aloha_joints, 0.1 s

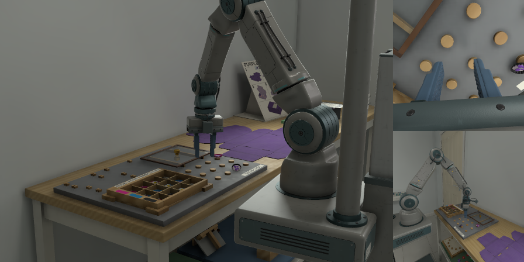R joints 7 30 -22 117 19 36 8, 461 -182 875, 0 1 -100, -76 -65 0, 39. Torso joints 498. Base. Camera -314 1274 1374, 47 -85 -25, -87 -48 0
[0.116, 0.521, -0.384, 2.049, 0.333, 0.636, 0.142, 0.35, 0.498, 0.000, 0.000, 0.000]

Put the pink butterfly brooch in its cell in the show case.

[0.248, 0.585, -0.381, 1.921, 0.331, 0.700, 0.039, 0.35, 0.498, 0.000, 0.000, 0.000]
